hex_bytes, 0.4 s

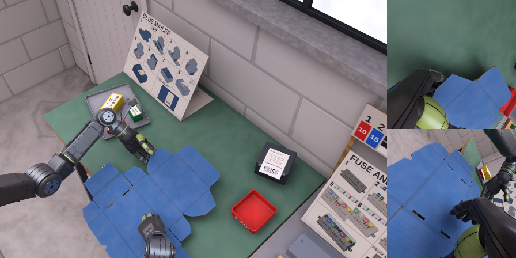R -116 1128 482, 28 93 26, -64 -2 77, 89, tips 15 -5 125, 21 98 125, 4 99 125, -12 99 122, -27 95 107. L -139 1081 765, 71 14 -69, -19 -90 -39, 77, tips 15 -1 124, 21 -93 126, 4 -93 125, -12 -93 122, -27 -92 108. Base. Camera 2012, 0 77 64, 100 0 0

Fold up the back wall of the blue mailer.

87A7F991F8067557F11308008008008008008008008008008008008008008008007F880D7FF80080080031A800800800800800800800800800800800800800800800800800800
